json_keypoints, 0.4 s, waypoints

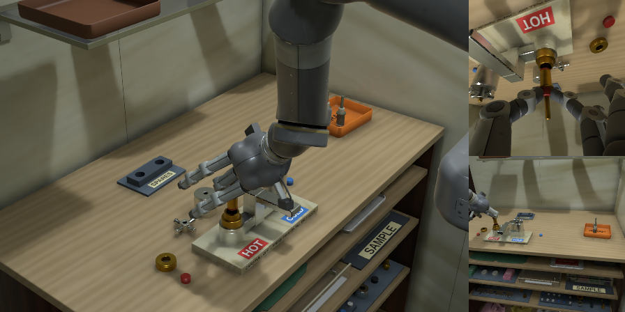R 577 60 152, 63 -17 -76, 34 94 7, 8, tips 0 -17 174, 30 95 176, 0 14 177, -30 95 176. Camera -88 923 860, 53 -68 -51, -79 -61 0
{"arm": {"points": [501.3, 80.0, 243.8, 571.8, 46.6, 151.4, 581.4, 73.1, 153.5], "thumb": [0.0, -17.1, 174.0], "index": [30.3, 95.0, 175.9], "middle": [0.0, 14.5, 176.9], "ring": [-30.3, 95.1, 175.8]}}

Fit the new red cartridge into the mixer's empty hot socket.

{"arm": {"points": [500.1, 80.6, 240.0, 572.0, 52.1, 147.7, 578.6, 70.9, 149.2], "thumb": [0.0, 14.6, 156.4], "index": [30.3, 94.9, 176.0], "middle": [0.0, -32.8, 144.9], "ring": [-30.3, 94.9, 175.9]}}
